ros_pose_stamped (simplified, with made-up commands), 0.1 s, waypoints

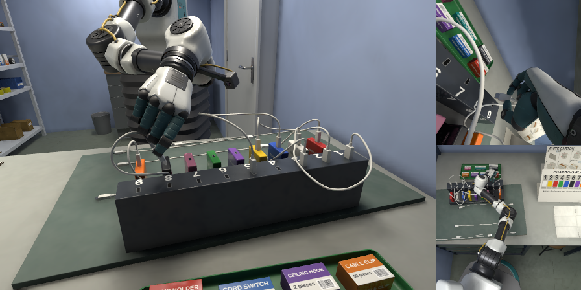R 320 -771 181, -38 -35 -86, 49 -86 14, 4, tips 17 33 107, 19 59 109, 7 45 63, -10 43 56, -22 42 51. Base. Camera 519 -1096 347, -25 89 -39, 96 27 -2
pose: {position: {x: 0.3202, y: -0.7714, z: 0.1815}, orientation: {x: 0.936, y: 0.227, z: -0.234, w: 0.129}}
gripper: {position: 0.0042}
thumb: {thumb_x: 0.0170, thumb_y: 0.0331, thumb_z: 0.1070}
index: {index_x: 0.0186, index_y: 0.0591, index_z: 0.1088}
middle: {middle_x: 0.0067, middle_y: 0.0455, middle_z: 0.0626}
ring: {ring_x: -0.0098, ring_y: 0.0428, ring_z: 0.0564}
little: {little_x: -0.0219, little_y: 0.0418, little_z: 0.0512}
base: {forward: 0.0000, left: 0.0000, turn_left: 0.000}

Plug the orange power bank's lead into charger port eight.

pose: {position: {x: 0.3215, y: -0.7714, z: 0.1655}, orientation: {x: 0.936, y: 0.228, z: -0.235, w: 0.128}}
gripper: {position: 0.0000}
thumb: {thumb_x: 0.0204, thumb_y: 0.0579, thumb_z: 0.0906}
index: {index_x: 0.0233, index_y: 0.0360, index_z: 0.0915}
middle: {middle_x: 0.0067, middle_y: 0.0455, middle_z: 0.0625}
ring: {ring_x: -0.0100, ring_y: 0.0421, ring_z: 0.0559}
little: {little_x: -0.0213, little_y: 0.0409, little_z: 0.0513}
